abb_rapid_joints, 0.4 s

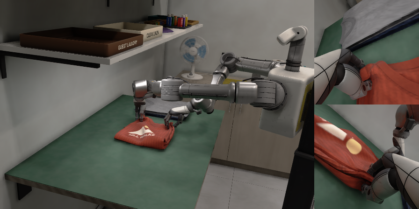R joints 91 25 -116 105 10 -49 116, 601 132 17, 20 14 -97, 80 55 24, 2, tips 19 48 129, 24 66 134, 6 68 134, -11 68 131. L joints 77 40 -81 65 96 -53 -14, 786 184 19, -14 17 -98, -61 76 22, 4, tips 18 -47 130, 24 -66 134, 7 -69 133, -11 -68 131. Torso joints 661. Base. Camera -306 1478 720, 57 -75 -33, -78 -62 6
T_ROB_R: MoveAbsJ [90.7,25.0,-115.6,104.8,10.1,-49.2,115.6], vmax, fine, tool0;
T_ROB_R: g_MoveTo 2.4;
T_ROB_R: Set_thumb [18.6,48.2,129.4];
T_ROB_R: Set_index [24.3,65.9,133.8];
T_ROB_R: Set_middle [6.0,67.6,133.6];
T_ROB_R: Set_ring [-11.4,67.6,131.3];
T_ROB_L: MoveAbsJ [76.8,39.8,-81.0,64.7,96.3,-53.2,-14.1], vmax, fine, tool0;
T_ROB_L: g_MoveTo 4.1;
T_ROB_L: Set_thumb [18.5,-47.5,129.6];
T_ROB_L: Set_index [24.2,-66.4,133.9];
T_ROB_L: Set_middle [6.9,-69.2,133.4];
T_ROB_L: Set_ring [-11.2,-68.0,131.4];
Set_torso [661.5];
Set_base [0.0,0.0,0.0];

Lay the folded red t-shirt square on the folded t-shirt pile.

T_ROB_R: MoveAbsJ [90.7,24.6,-115.5,103.9,10.6,-48.5,115.3], vmax, fine, tool0;
T_ROB_R: g_MoveTo 0.0;
T_ROB_R: Set_thumb [19.5,66.0,122.0];
T_ROB_R: Set_index [22.5,50.5,129.1];
T_ROB_R: Set_middle [6.4,59.7,131.9];
T_ROB_R: Set_ring [-11.4,63.4,131.3];
T_ROB_L: MoveAbsJ [76.9,39.4,-81.2,63.8,96.5,-54.4,-14.7], vmax, fine, tool0;
T_ROB_L: g_MoveTo 0.0;
T_ROB_L: Set_thumb [19.5,-64.9,121.8];
T_ROB_L: Set_index [22.5,-51.6,129.1];
T_ROB_L: Set_middle [5.8,-61.9,131.6];
T_ROB_L: Set_ring [-11.2,-64.7,131.4];
